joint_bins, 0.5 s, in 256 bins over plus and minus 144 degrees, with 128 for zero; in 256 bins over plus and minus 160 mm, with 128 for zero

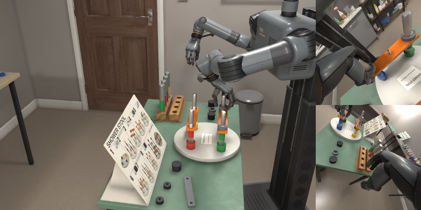R joints -23 42 44 113 87 -98 -59, 322 -524 233, 0 0 -100, 65 76 0, 49, tips 16 14 123, 27 80 124, 6 80 125, -13 40 67. L joints 77 21 -87 108 109 -92 -109, 298 -41 173, 1 1 -100, 87 -49 0, 44, tips 14 -17 123, 26 -77 125, 6 -77 124, -13 -41 60. Torso joints 718. Base. Camera 801 1314 916, -12 -88 -46, -99 15 -3

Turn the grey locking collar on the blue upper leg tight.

128 128 128 128 128 128 128 132 128 128 128 128 128 128 128 128 128 128 128 128 120 144 131 140 121 153 167 118 129 128 129 128 128 128 128 128 128 128 129 131 128 128 128 128
